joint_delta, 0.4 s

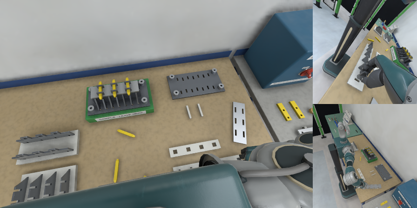R joints 53 113 -120 116 139 -42 -140, 86 -358 60, 1 7 -100, -1 100 7, 1, tips 15 38 124, 24 54 125, 6 55 125, -10 41 57, -22 42 52. Torso joints 826. Base. Head -10 64. Camera 111 -17 676, 43 -7 -90, -17 -98 0

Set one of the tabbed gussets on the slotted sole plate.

R494511516512493494512499t502516494i498493497m500494497r500501499l501499500 E500499
